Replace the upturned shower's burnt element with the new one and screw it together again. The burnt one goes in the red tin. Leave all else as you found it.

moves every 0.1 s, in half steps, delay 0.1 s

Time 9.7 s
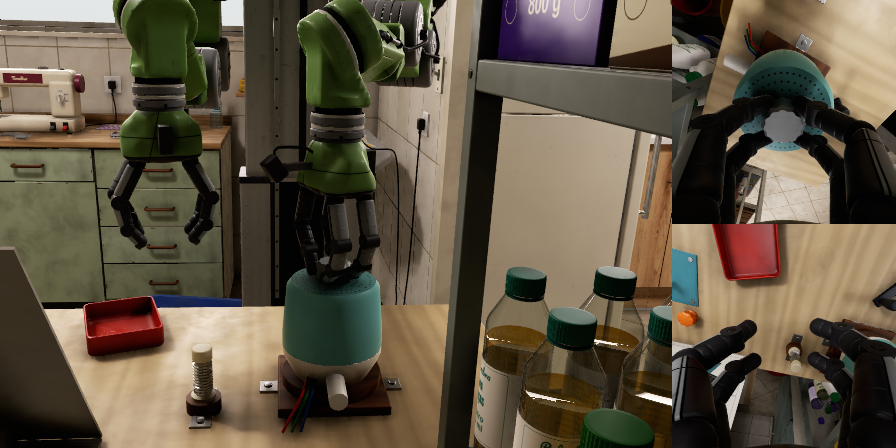C516 R447557431500600500593500536048t518468646i518532646m482532646r482468646e440515506 L499563419500600500449500586014t519514645i518484646m482484646r482515645e518496495

hold
hold
L502490505500454500500
L504490506500408500500
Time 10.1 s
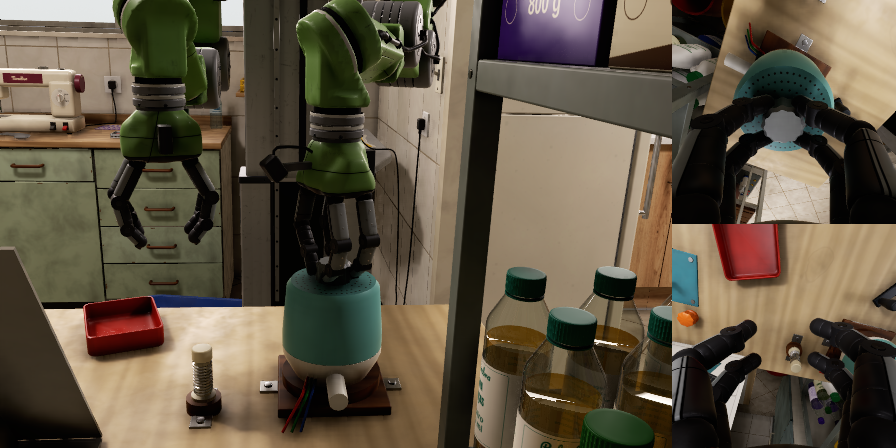C516 R447557431500600500593500536048t518468646i518532646m482532646r482468646e440515506 L499562419500600500438500579014t519514645i518484646m482484646r482515645e518497495

L504490506500388500500
L504490506500386500500
L504490506500386500500
L504490506498386499500
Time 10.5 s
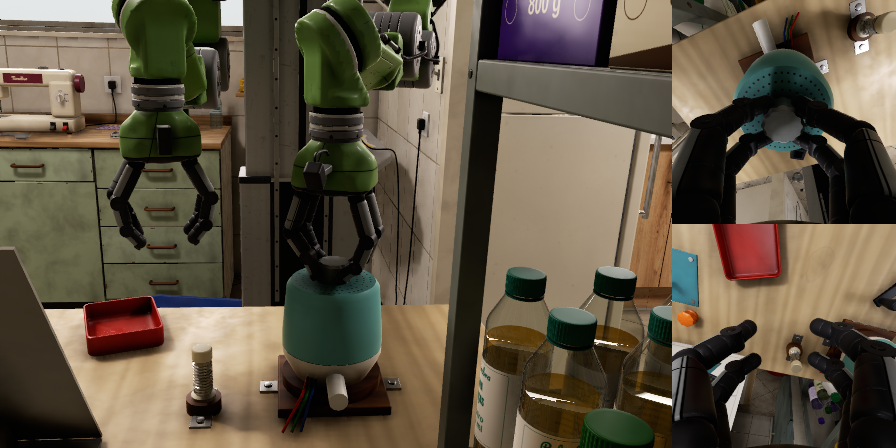C516 R447557431500600500593500536048t518468646i518532646m482532646r482468646e440515506 L499562419500600500400500509014t519514645i518484646m482484646r482515645e518501495

L504490506498386499500
L504490506500386500500m501533482r501468482
L504490506500386500500
L503490508498386499500i501533481m501532482r501467481
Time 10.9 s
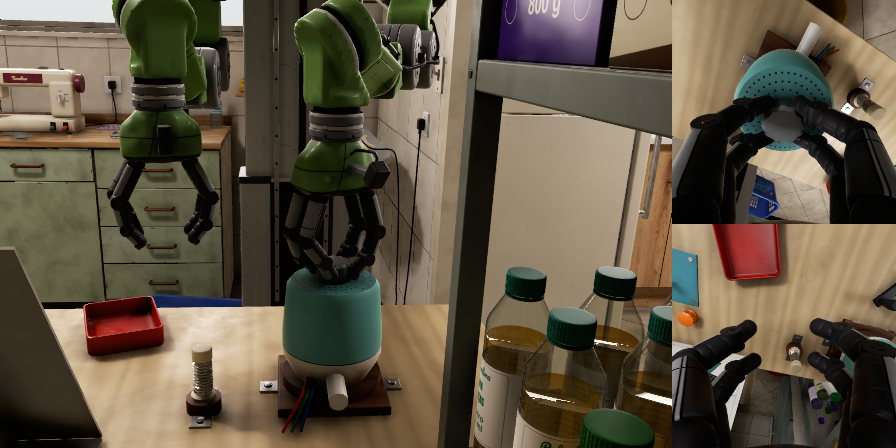C516 R447557431500600500593500536048t518468646i518532646m482532646r482468646e440515506 L499562419501600500427501432014t519514645i518484646m482484646r482515646e518505494

L503490508498386499500i501533481m501532482r501467481
L503490508500386500500i501533482m501532483r501467482
L503490508500386500500i501533482m501532483r501467482
L503490508500388500500
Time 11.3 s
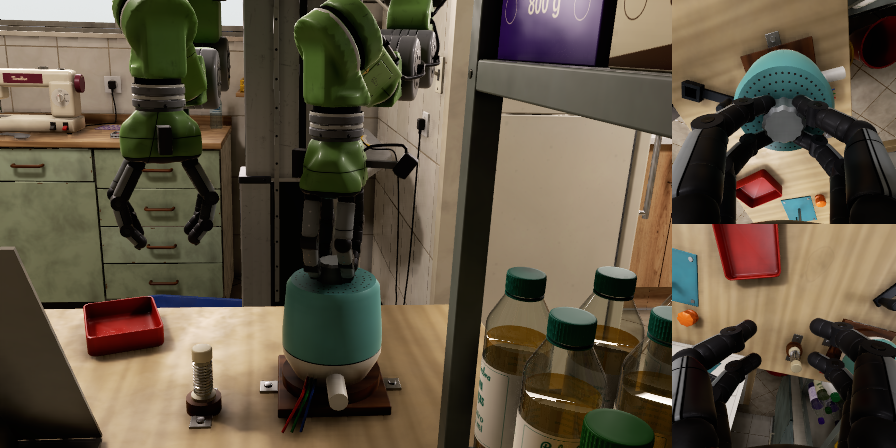C516 R447557431500600500593500536048t518468646i518532646m482532646r482468646e440515506 L499562419501600500502500400014t519514646i518484646m482484646r482516646e518509494

L503492508500386500500t498478489i501532482m501531483r501467482
Re501498494 L504492506500386500500i501532483m501531483r501468482e499518488
L503490508500386500500i501531483m501531483r501468482
L503490508500386500500i501531483m501531483r501468482
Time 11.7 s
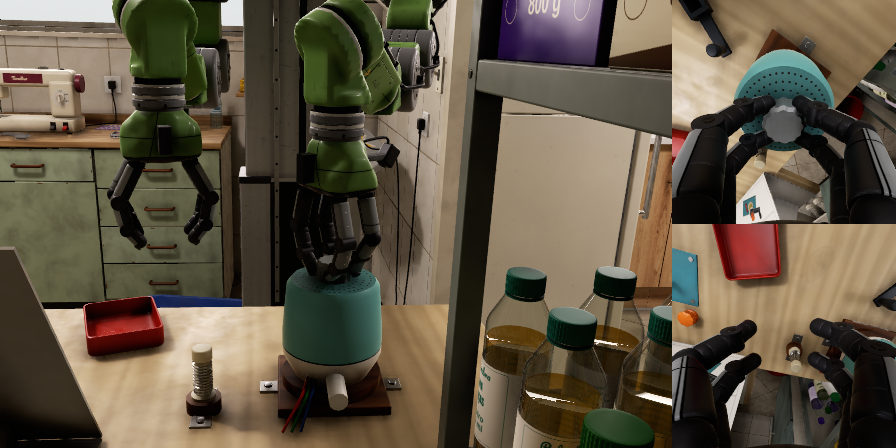C516 R447557431500600500593500536048t518468646i518532646m482532646r482468646e440515507 L499562419500600500568500426014t519514646i518484646m482484646r482516646e518512494

L502492505502386501500i501531483m501531483r501468482
L501492507500386500500i501531483m501531483r501468482
L503490508500388500500i501531483m501531483r501469482
L501492507500386500500i501531483m501531483r501469482
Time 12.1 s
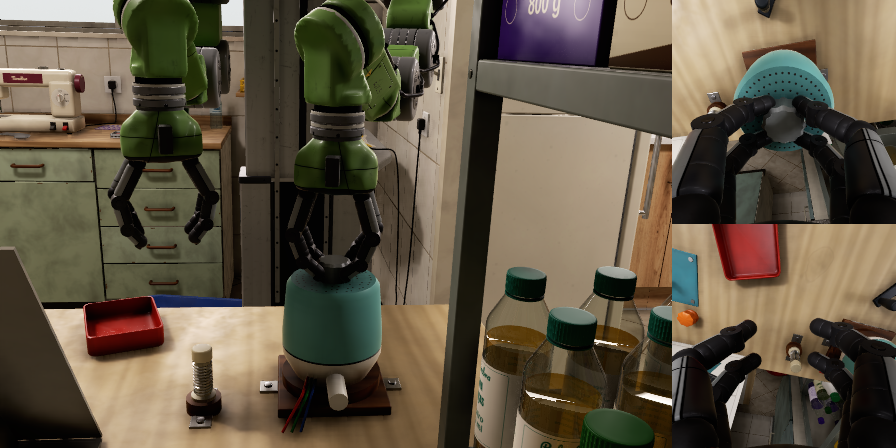C516 R447557431500600500593500536048t518468646i518532646m482532646r482468646e440514507 L499562419500600500600500501014t519514646i518484646m482484646r482515646e518516493

L501492507500386500500i501531483m501531483r501469482
R502496505 L501490507499386502500i501531483m501531483r501469483
L502492505499388502500i501531483m501531483r501469483
L502492505500388500500i501531483m501531483r501469483
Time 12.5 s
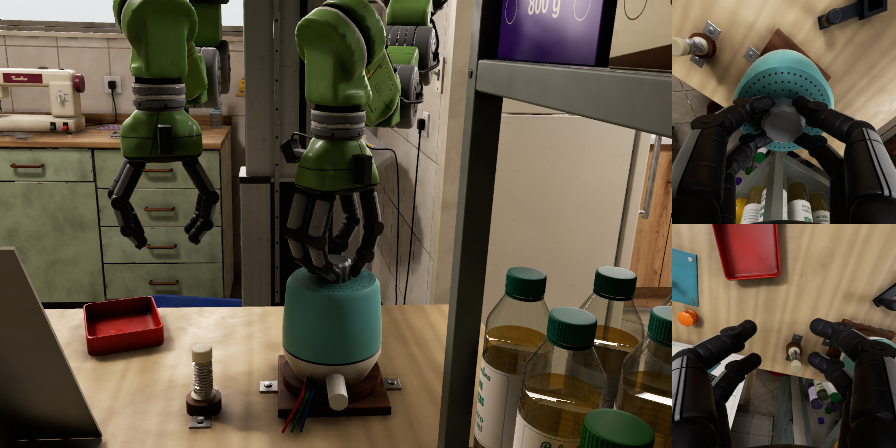C516 R447557431500600500593500536048t518468646i518532646m482532646r482468646e440514507 L499562419499600500566500575014t519514646i518484646m482484646r482515646e518519492

L502490505500386500500i501531483m502531483r501469483
L502490505500386500500t499479490i502532483m502531483r502469483
L502492505500388500500i502532483m502531483r502469483
L502490505500392500500i502531483m502531483r502469483
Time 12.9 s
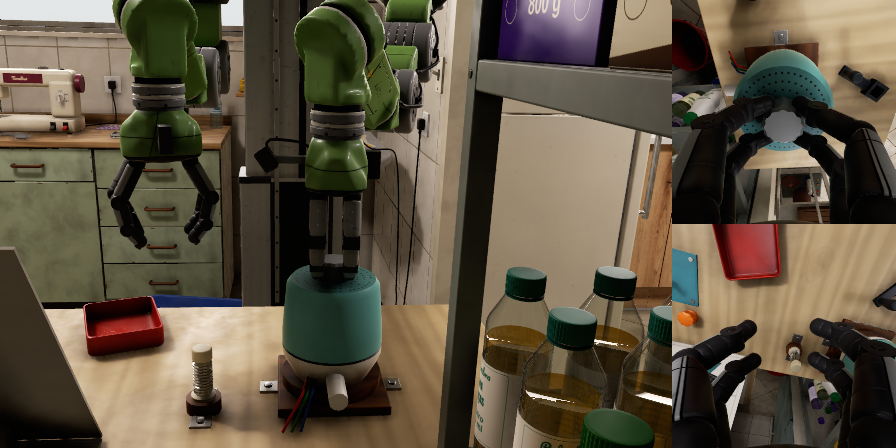C516 R447557431500600500593500536048t518468646i518532646m482532646r482468646e440514506 L499562419500600500479500598014t519514646i518484646m482484646r482515646e517521492

L504490506497414501500i502531483m502531484r502469483
L504492506498440499500t499484493i501525489m501524489r501476489
L504492506500468500500t500494498i500509497m500509497r500491497
Lt500501500i500499500m500499500r500501500
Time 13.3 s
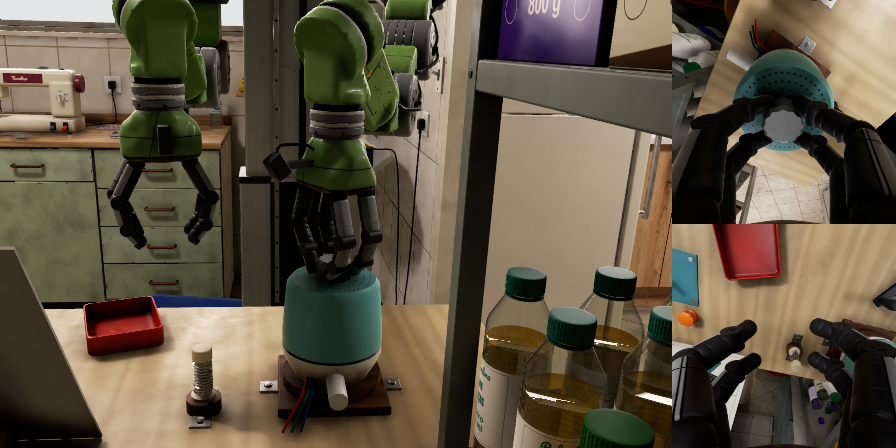C516 R447557431500600500593500536048t518468646i518532646m482532646r482468646e440514506 L499562419500600500438500578016t519515646i518483646m482483646r482516646e517521492

Lt500501500m500499500
Lt499502499i500499499m500499499r500501499
Lt499502499i500499499m500499499r500502499
Lt499506500i500496500m500495500r500506500
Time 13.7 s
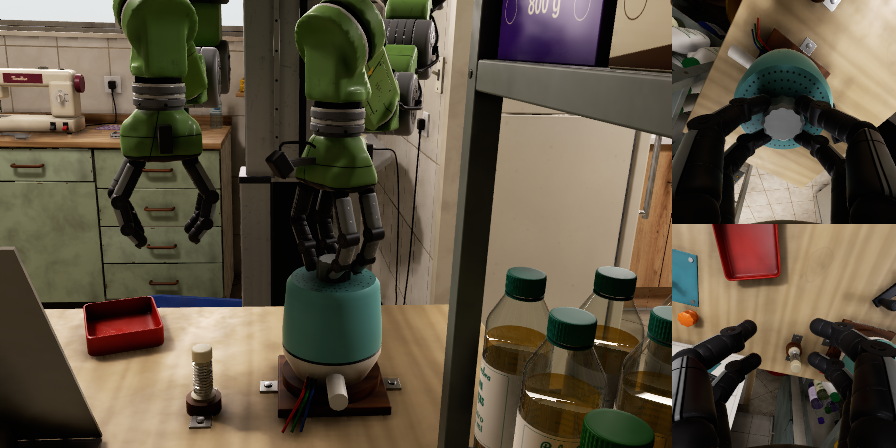C516 R447557431500600500593500536048t518468646i518532646m482532646r482468646e440514506 L499561419500600500437500578022t519518646i518479646m482481646r482518646e517521492

Lt499509501i500493500m500491501r500508501
Lt500509501i500492500m500493501
Lt500504500i500496500m500497500
L501498503500508500500i500499500r500502500
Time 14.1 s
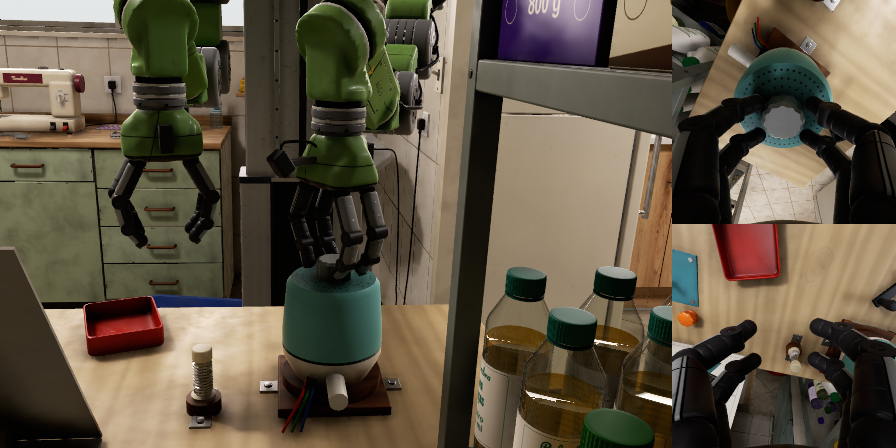C516 R447557431500600500593500536048t518468646i518532646m482532646r482468646e440514506 L499561419500600500437500578039t519527647i518472646m482473647r482525646e517521491

L501498503500546500500t500499500i500501500
L500498504500588500500
L500498504500606500500
L501496503500610500500
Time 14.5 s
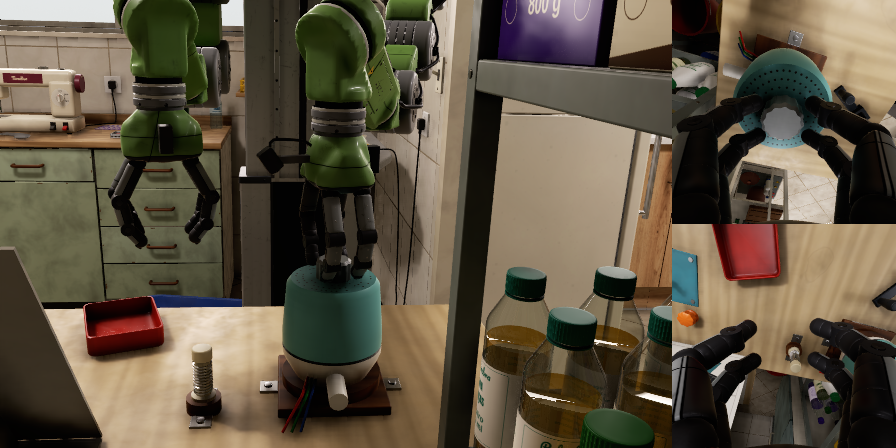C516 R447557431500600500593500536048t518468646i518532646m482532646r482468646e440514506 L499561419500600500486500599037t519526647i518473646m482474646r482526646e517520492

L503498503500612500500
L503498503500612500500
L501498503500612500500
L501498503500612500500
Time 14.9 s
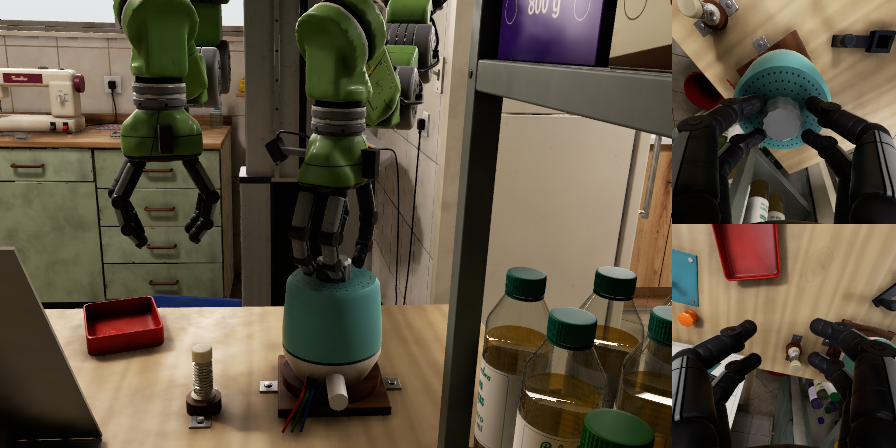C516 R447557431500600500593500536048t518468646i518532646m482532646r482468646e440514506 L499561420500600500556500583037t519526647i518473646m482474646r482526646e518519492

L501498503500610500500
L501498503500612500500
L501498503500612500500
L501498503500612500500
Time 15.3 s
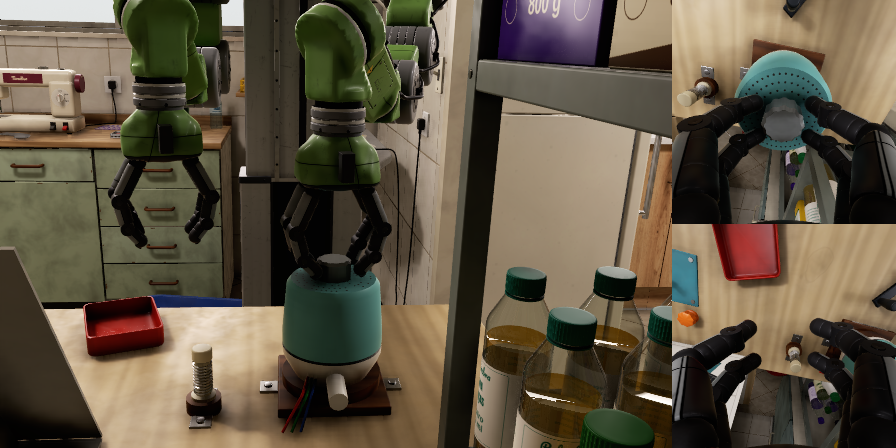C516 R447557431500600500593500536048t518468646i518532646m482532646r482468646e440514506 L499561419500600500599500515037t519526647i518473646m482474646r482526646e518517492

L502498505500612500500
L502498505500610500500
L501498503500610500500
L501498503500612500500
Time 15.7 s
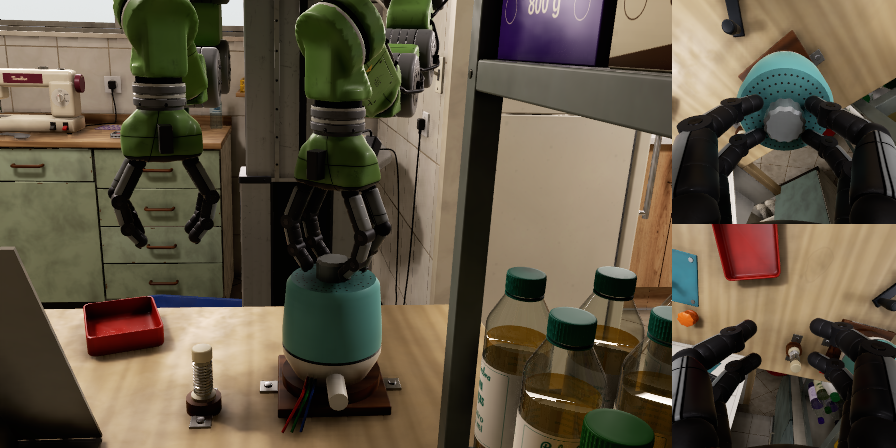C516 R447557431500600500593500536048t518468646i518532646m482532646r482468646e440514506 L499561419500600500571500429037t519526647i518473646m482474646r482526646e518514493

L501498503500612500500
L501498503500610500500
L501498503500612500500
L501498503500612500500
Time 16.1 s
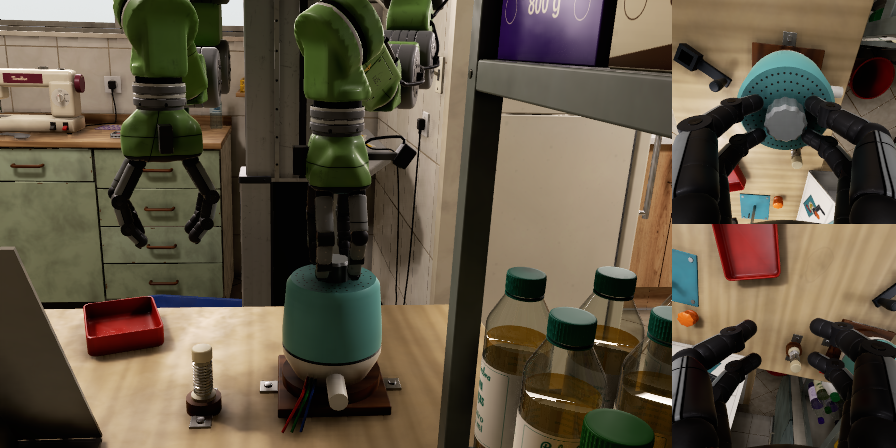C516 R447557431500600500593500536048t518468646i518532646m482532646r482468646e440514506 L499561419501600501495501400037t519526647i518473646m482474646r482526646e518511493

L503498503500612500500
L500498504499612502500
L501498503499612502500
L503498503500610500500
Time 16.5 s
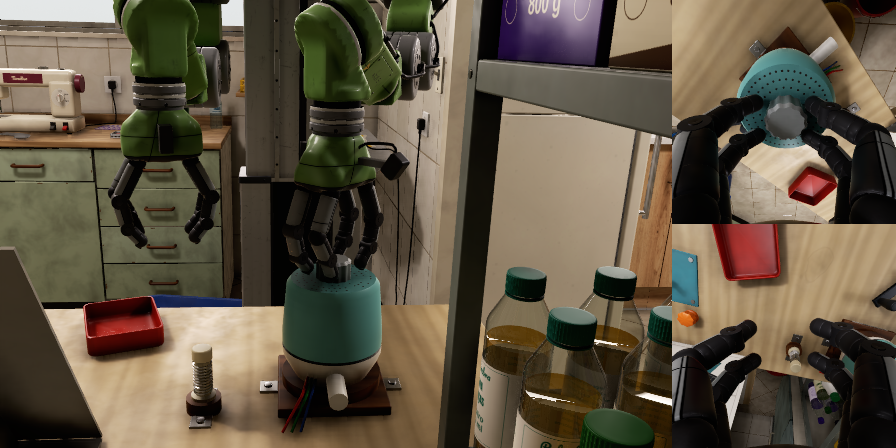C516 R447557431500600500593500536048t518468646i518532646m482532646r482468646e440514506 L499561419500600500422500437037t519526647i518473646m482474646r482526646e518507494

L503498503500610500500
L501498503500612500500
L501498503499612502500
L501498503499612502500
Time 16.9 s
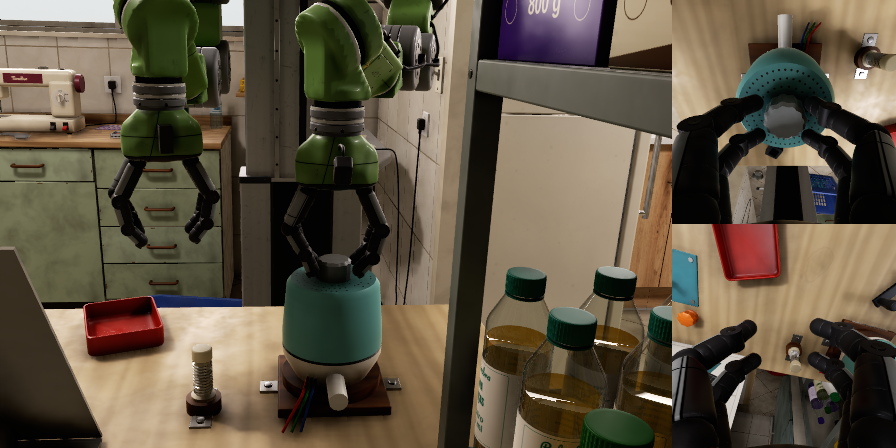C516 R447557431500600500593500536048t518468646i518532646m482532646r482468646e440514506 L499561419500600500401500515037t519526647i518473646m482474646r482526646e518504495

L501498503500612500500
Re500498496 L501498503498608499500t500497500i500502500m500502500r500498500e501490498
L501498503499582502500t500492500i500508500m500508500r500492500
L501500503500554500500t500488500i500512500m500512500r500488500
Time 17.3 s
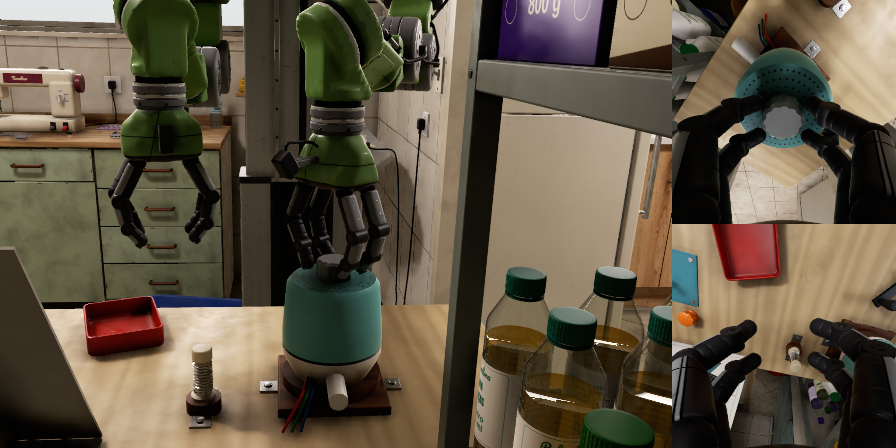C516 R447557431500600500593500536048t518468646i518532646m482532646r482468646e440514506 L499561419500600500438500578031t519523647i518476646m482476647r482524646e518501495

Re500502496 L499500502498528499500t500496500i500508500m500508500r500492500e499450497
Lt500494498i500509497m500508497r500492497
L500500504500502500500t500487494i500520491m500518492r500483492
Lt500479490i500530485m500528485r500473486
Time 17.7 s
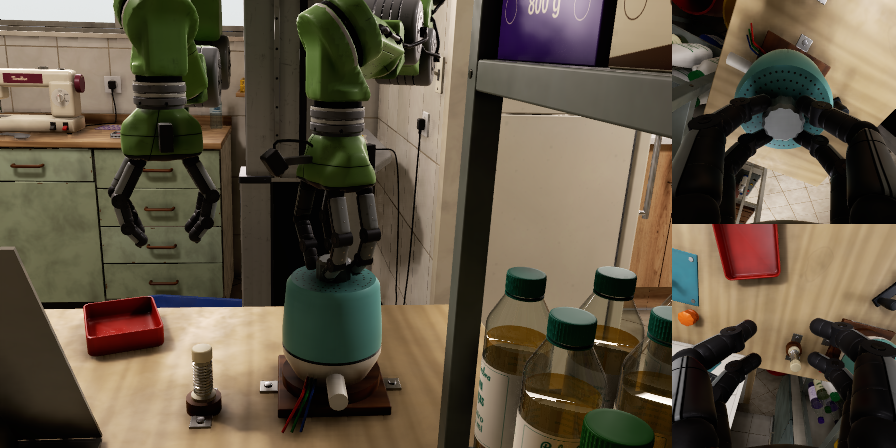C516 R447557431500600500593500536048t518468646i518532646m482532646r482468646e440514506 L499561419500600499448501586021t519518646i518481647m482482646r482517646e518495495

hold
L500496504500494500500t499478489i500533482m500531483r500470484
Re500498496 L502494505500458500500t499476487i500536478m500534480r500467480e502526496
L502494505500416500500
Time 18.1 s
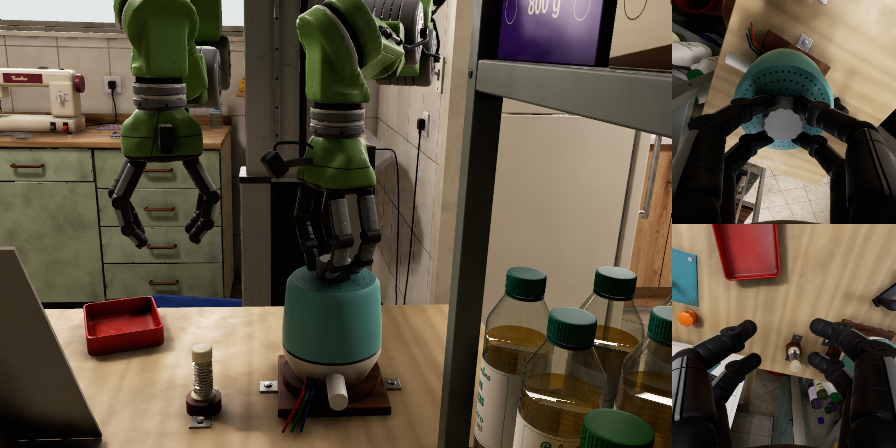C516 R447557431500600500593500536048t518468646i518532646m482532646r482468646e440514506 L499561419500600499438501579017t519515645i518482645m482485645r482515645e518497495

L502494505500394500500i500536479r500468481
L502492505499388502500
L503492503499386502500
L503494503500388500500
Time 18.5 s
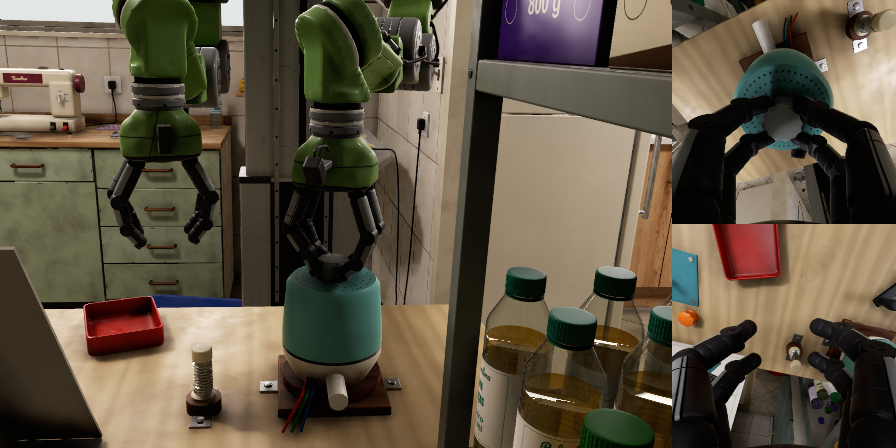C516 R447557431500600500593500536048t518468646i518532646m482532646r482468646e440514506 L499561419500600500400500509016t520515645i518482645m482485645r482515645e518503495

L503494503498388499500
L502492505498388499500
L505492504500388500500
L505494504500388500500m501532481
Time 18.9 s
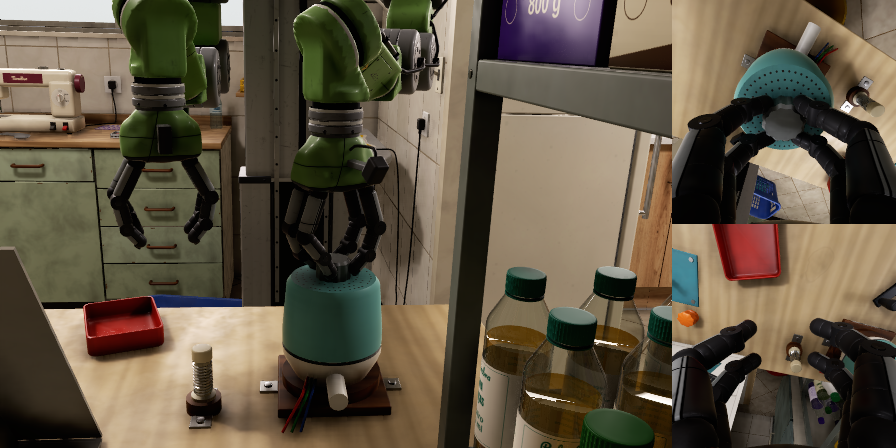C516 R447557431500600500593500536048t518468646i518532646m482532646r482468646e440514506 L499561419500600500426500433016t520515645i518483645m482485645r482515645e518507494

L504492506498386499500
L504492506498388499500
L504494506500388500500
L504494506500388500500
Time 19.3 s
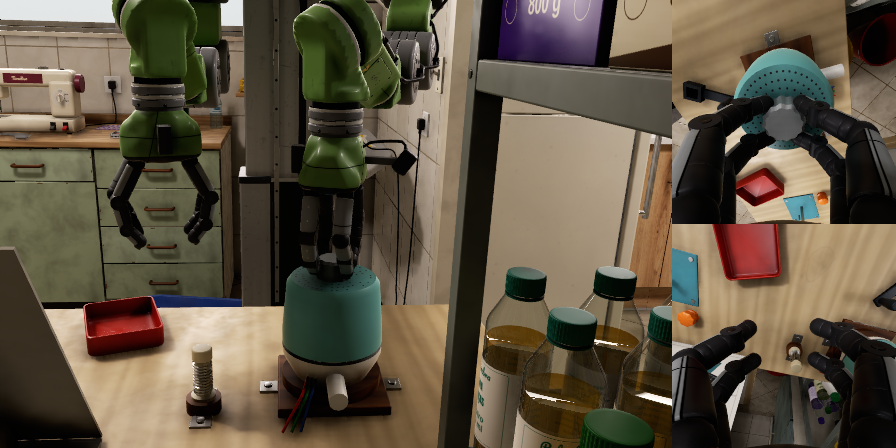C516 R447557431500600500593500536048t518468646i518532646m482532646r482468646e440514506 L499561419500600500500500400016t520515645i518483645m482486645r482515645e518511494

L506494507500388500500
L506492507500386500500
L506494507502386501500
L505494509502388501500
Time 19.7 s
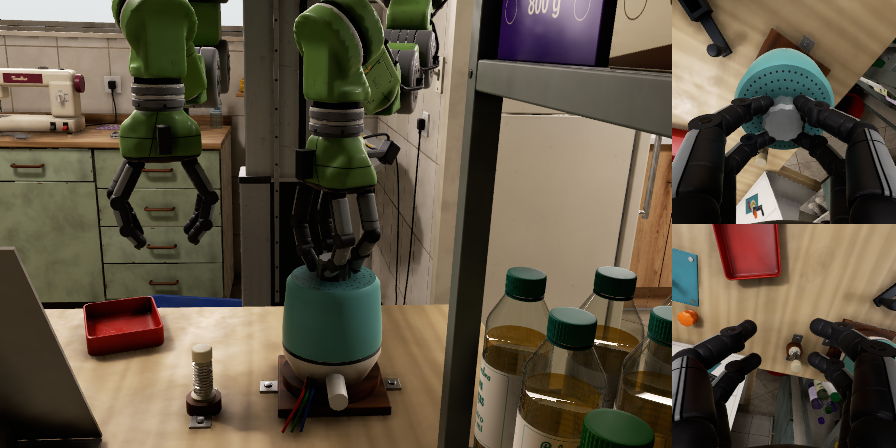C516 R447557431500600500593500536048t518468646i518532646m482532646r482468646e440514507 L499561419500600500574500433016t520515645i518483645m482486645r482515645e518514493

L505492509501388498500
L503494508501388498500
L502494510500388500500
L502492510499388502500
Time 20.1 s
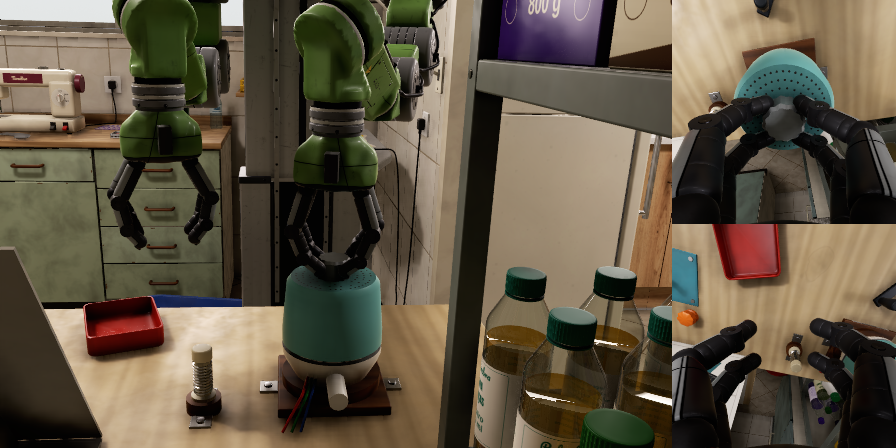C516 R447557431500600500593500536048t518468646i518532646m482532646r482468646e440514507 L499561419500600500600500499016t520515645i518483645m482485645r482515645e518516493

L502494510502388501500t498477488i501536479m501532481r501467481
L502494510502386501500i501536479m501532481r501467481
L500494509502386501500i501536479m501532481r501468481
L501494507500388500500i501536479m501532481r501468481
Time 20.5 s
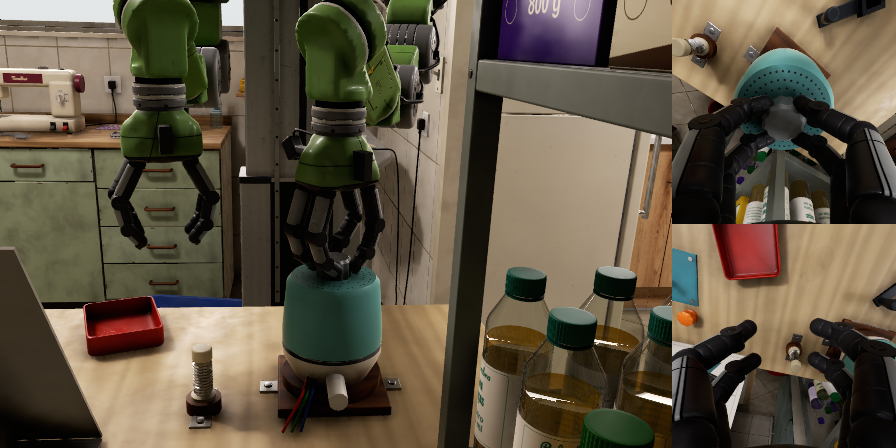C516 R447557431500600500593500536048t518468646i518532646m482532646r482468646e440514507 L499561419500600500560500580016t520515645i518483645m482485645r482515645e518519492

L501494507500388500500i501536479m501532481r501468481
L501492507499390502500i502536479m502532481r502468481
L501492507499388502500i502536479m502532481r502468481
L501492507500390500500i502536479m502532481r502468481
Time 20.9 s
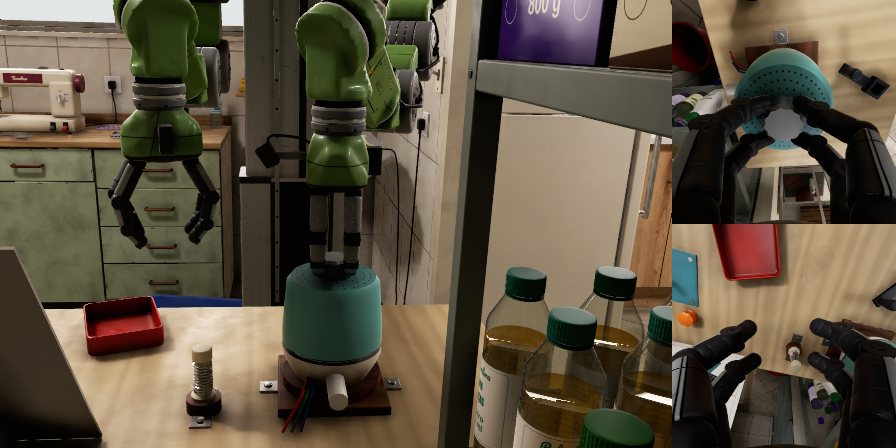C516 R447557431500600500593500536048t518468646i518532646m482532646r482468646e440514506 L499561419500600499481501598016t520515645i518483645m482485645r482515645e517521492

L500494504500412500500i502536479m502532481r502468481
L500492504499438502500t499481491i501530485m501527486r501473486
L502492505499468502500t499492497i501512496m501511496r501489496
Lt500501500i500500501m500499500r500501500
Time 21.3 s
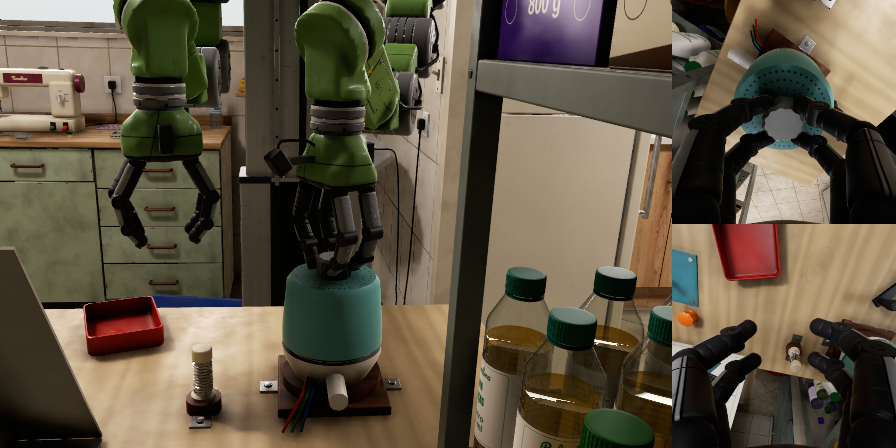C516 R447557431500600500593500536048t518468646i518532646m482532646r482468646e440514506 L499561419500600500437500578017t520515645i518482646m482485645r482515645e517521491

L502494505500498500500t500501500i500499500m500499500
Lt500501500i500499500m500499500r500501500
Lt500502499i500499499m500499499r500501499
Lt499505500i500496499m500495500r500505500
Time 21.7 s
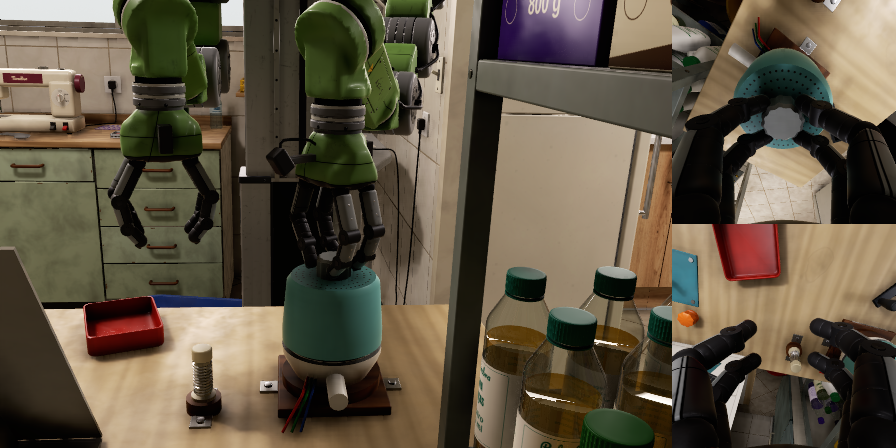C516 R447557431500600500593500536048t518468646i518532646m482532646r482468646e440514506 L499560419500600500436500577023t520518645i518479646m482482646r482517645e517521491

Lt499508500i500494499m500492500r500508500
Lt499508501i500493500m500491501r500507501
L501498503t499504501i500497501m500495501r500505501
L501498503500506500500i500500501m500499501
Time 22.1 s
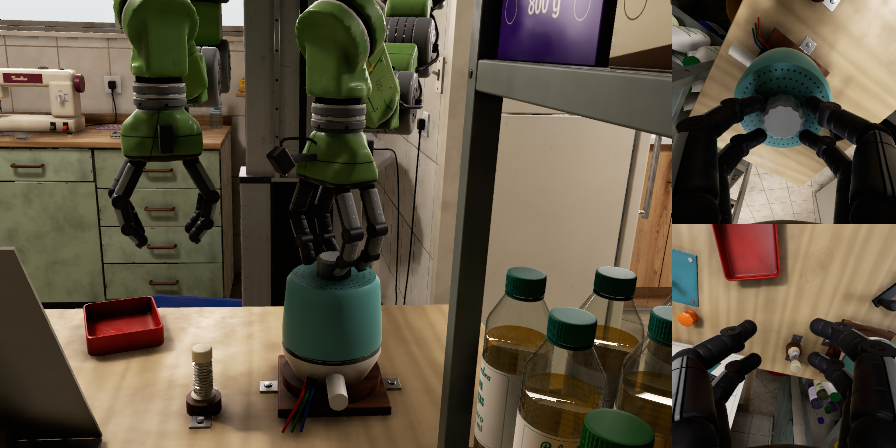C516 R447557432500600500593500536048t518468646i518532646m482532646r482468646e440514506 L499560419500600500437500577038t519526646i518472646m482473646r482525646e517521491

L501498503500542500500
L501498503500584500500
L503498503500606500500
L502498505500612500500
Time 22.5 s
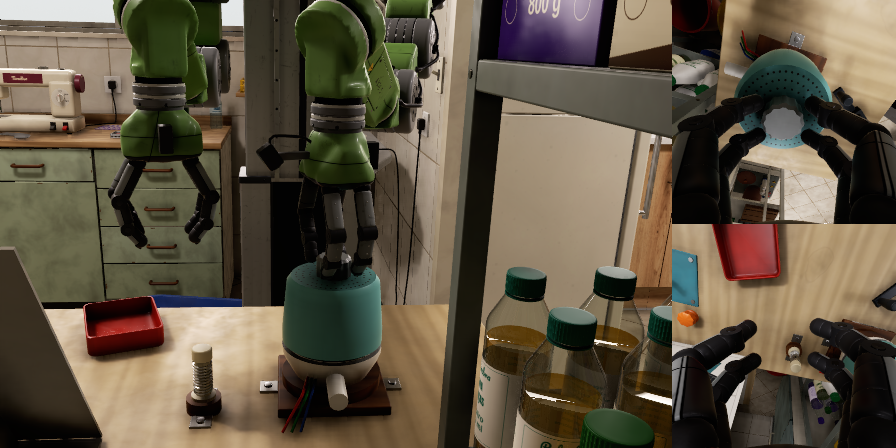C516 R447557431500600500593500536048t518468646i518532646m482532646r482468646e440514506 L499560419500600500483500599037t518526646i518474647m482474647r482526646e517520491

L502498505500612500500
L501498503500612500500
L501498503500612500500
L501498503500612500500
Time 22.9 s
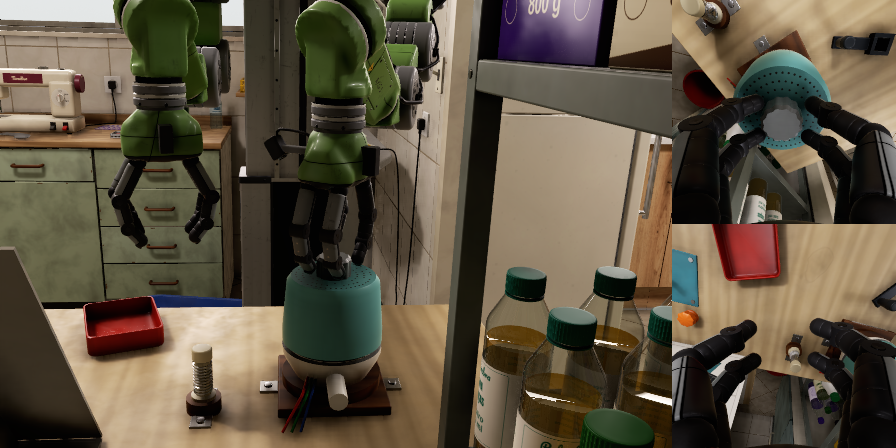C516 R447557431500600500593500536048t518468646i518532646m482532646r482468646e440514506 L499560419500600500562500578037t518526646i518474647m482474647r482526646e518519492

L501500503500612500500
L503498503500612500500
L503498503500610500500
L501498503500612500500
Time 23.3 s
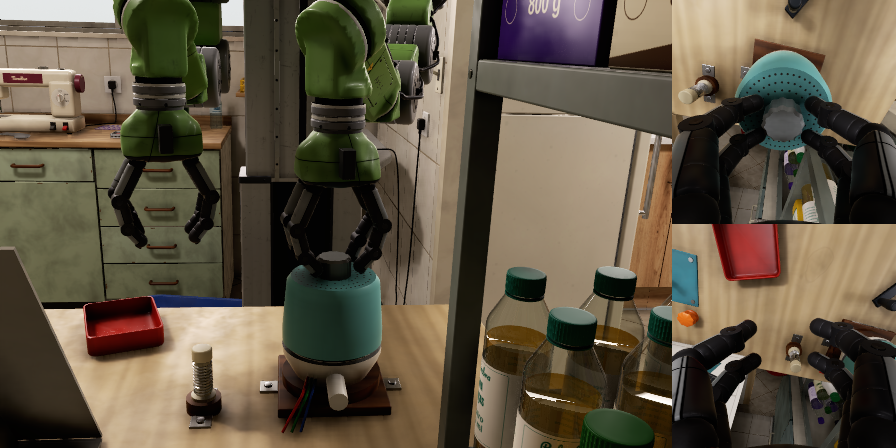C516 R447557431500600500593500536048t518468646i518532646m482532646r482468646e440514506 L499560419500600500600500506037t518526646i518474647m482474647r482526646e518517492

L501498503500612500500
L501498503500610500500
L500498504500610500500
L501498503500612500500
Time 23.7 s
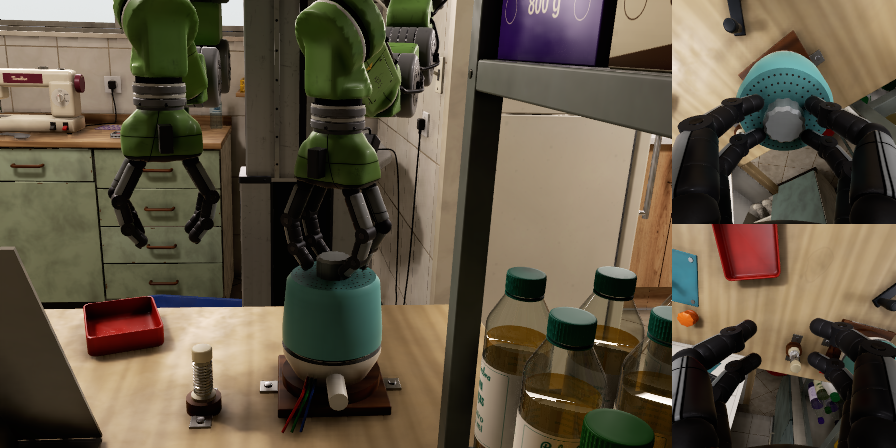C516 R447557431500600500593500536048t518468646i518532646m482532646r482468646e440514506 L499560419500600501572500431037t518526646i518474647m482474647r482526646e518514492

L501498503500612500500
L503498503500610500500
L502498505500612500500
L501498503500612500500
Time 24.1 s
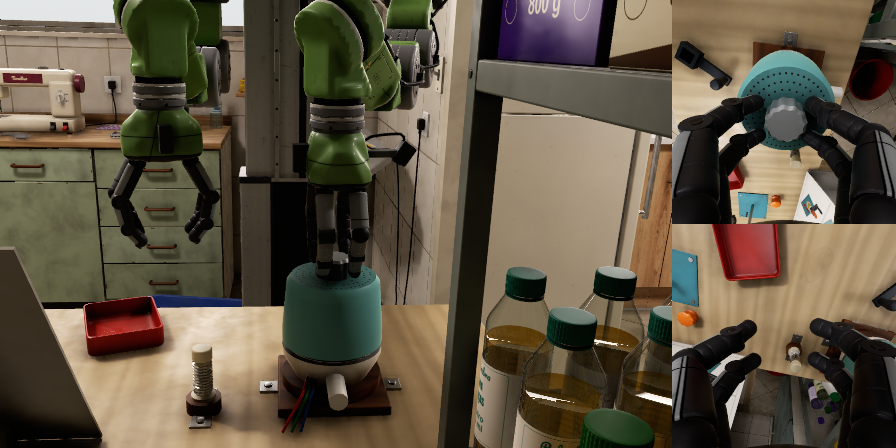C516 R447557431500600500593500536048t518468646i518532646m482532646r482468646e440514506 L499560419501600501507501400037t518526646i518474647m482474647r482526646e518512493

L501498503500612500500
L501498503499610502500
L501498503499610502500
L501498503500612500500
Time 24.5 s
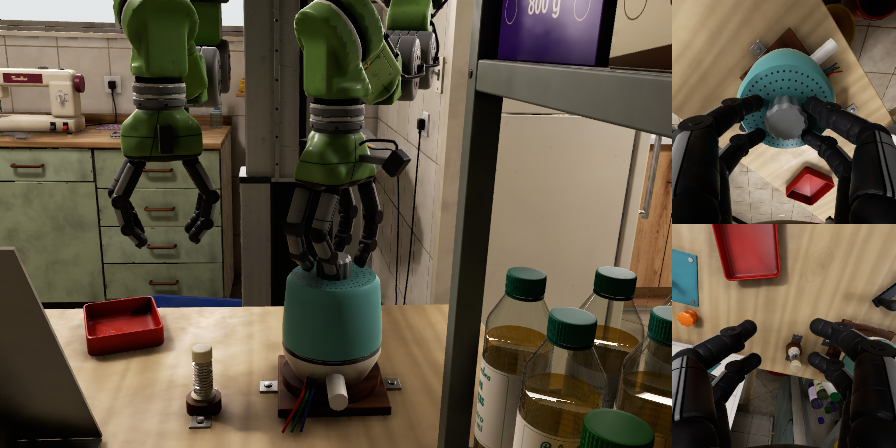C516 R447557431500600500593500536048t518468646i518532646m482532646r482468646e440514506 L499560419500600500424500435037t518526646i518474647m482474647r482526646e518508494

L503498503500612500500
L500498504499612502500
L501498503499610502500
L501498503500610500500
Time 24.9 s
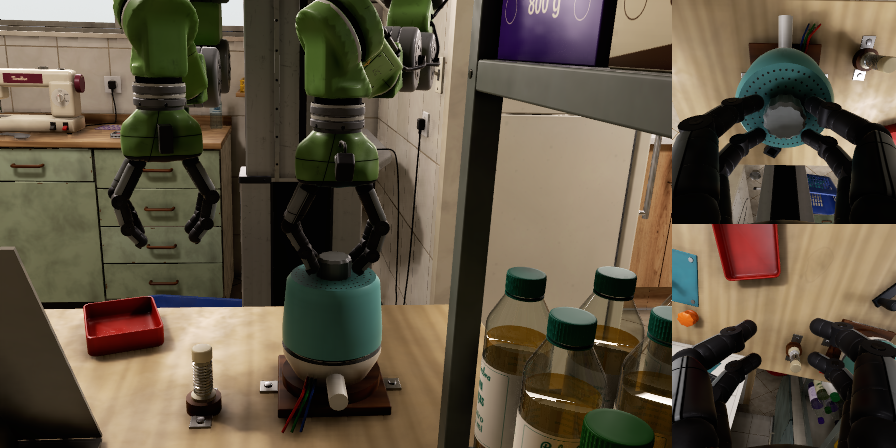C516 R447557431500600500593500536048t518468646i518532646m482532646r482468646e440514506 L499560420500600500401500513037t518526646i518474647m482474647r482526646e518504495

L503498503498610499500
L501498503500608500500
L501498503500578500500
L501498503499542502500t500498500i500502500m500503500r500499500
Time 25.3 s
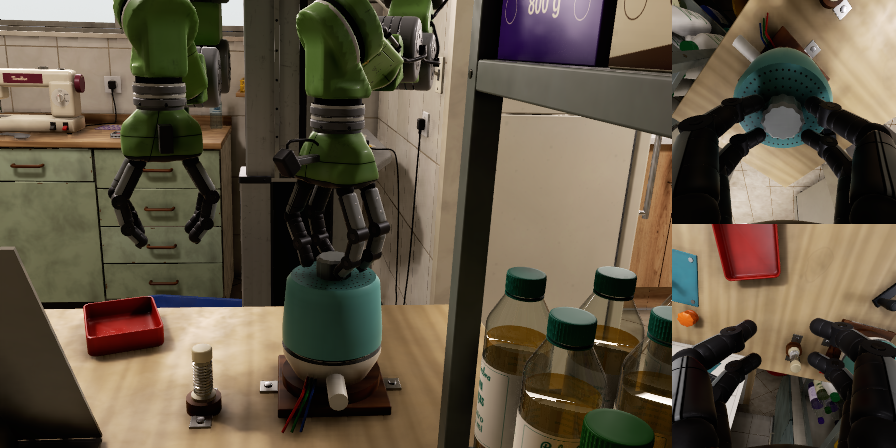C516 R447557431500600500593500536048t518468646i518532646m482532646r482468646e440514506 L499560419500600499435501576037t518526646i518474647m482474647r482526646e518501495

Re500502496 L503502503500526500500t500493500i500508500m500508500r500493500e501482498
L501504503500522500500t500489500i500512500m500512500r500489500
L499504502498514499500t500490500m500506500r500489500
Lt500501500i500500499m500501499r500496500
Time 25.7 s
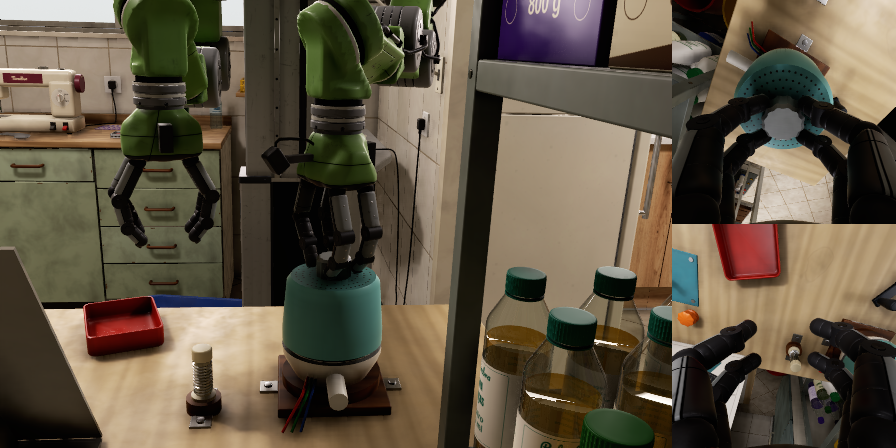C516 R447557431500600500593500536048t518468646i518532646m482532646r482468646e440515506 L499561419500600499448501585022t518518647i518480648m482482647r482518647e518497495

Lt500496498i500508497m500508497r500495498
Lt500485494i500524490m500524490r500481492
L501500503502496501500t500475488i500538481m500536481r500468483
L502496505502460501500t500471485i500541476m500540476r500464478
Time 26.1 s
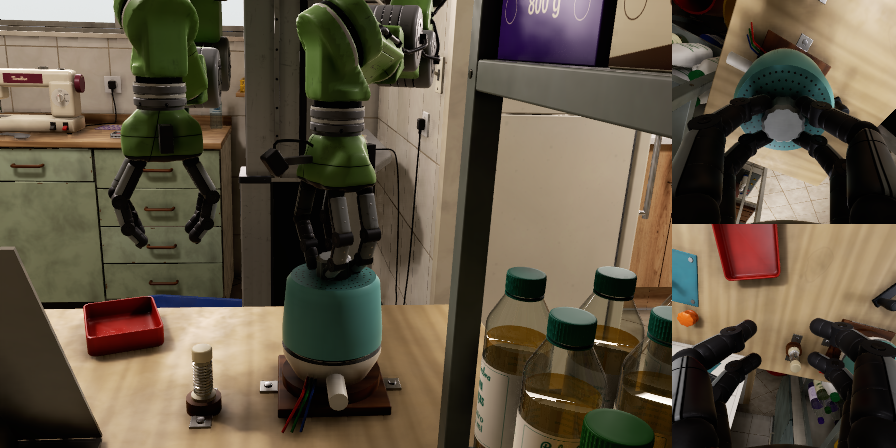C516 R447557431500600500593500536048t518468646i518532646m482532646r482468646e440515506 L499561419500600499447501585019t519517646i518482646m482485646r482514646e518497495

L502496505500416500500m500538478
L500496504500392500500m500537478r500466479
L500496504499388502500t498473486i500539478m500536479
L500496504499388502500i500538478m500535479r500467480
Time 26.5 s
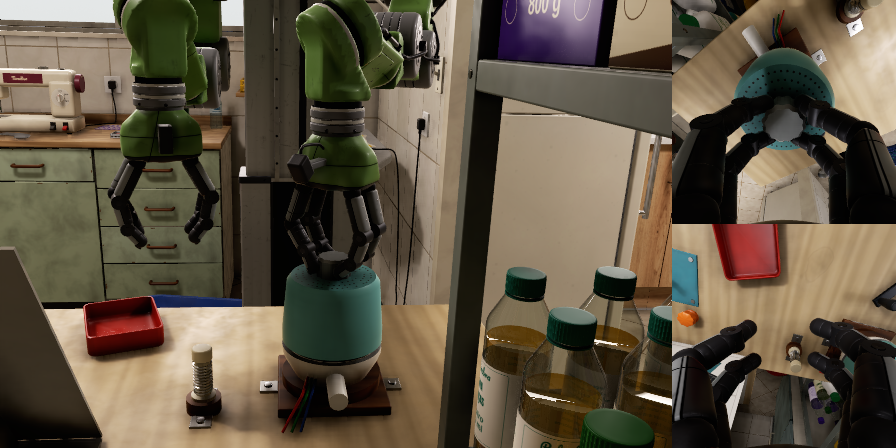C516 R447557431500600500593500536048t518468646i518532646m482532646r482468646e440515506 L499561419500600500405500530018t520516646i518483646m482486646r482514645e518501495

L500494504500388500500
L503494503500388500500
L503494503498388499500
L503494503498388499500t498474487i500537479m500534480r500468481
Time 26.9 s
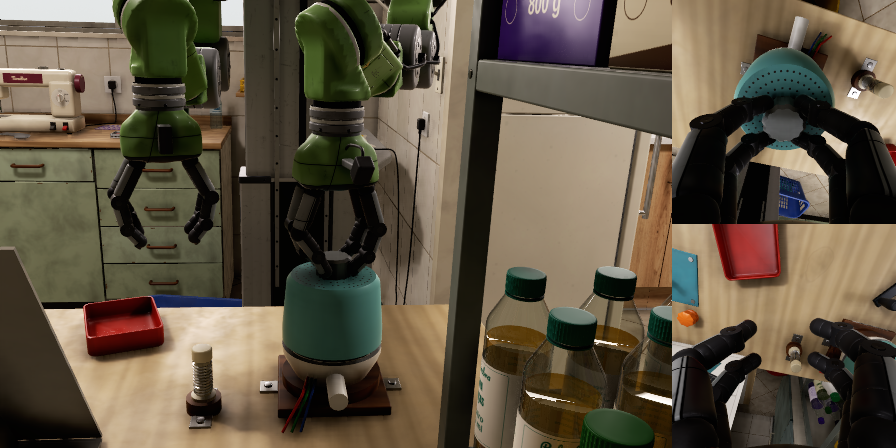C516 R447557431500600500593500536048t518468646i518532646m482532646r482468646e440515506 L499561419501600500414500449018t520517646i518483646m482486646r482514645e518505495

L503494503500390500500
L505494504500390500500
L505494504500388500500
L505494504500388500500
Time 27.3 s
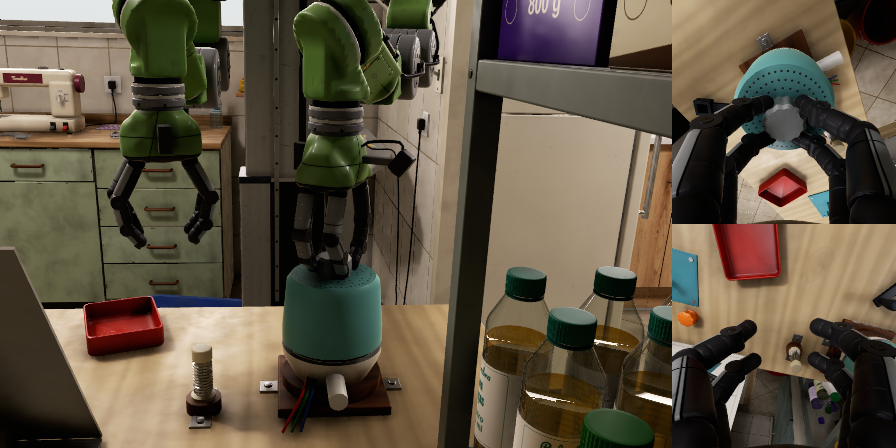C516 R447557431500600500593500536048t518468646i518532646m482532646r482468646e440515506 L498561419500600500479500402018t520517646i518483646m482486646r482514645e518509494

L505494504500388500500
L506494507501388498500
L506494507501388498500
L506492507500388500500i501536479m501533481r501468481
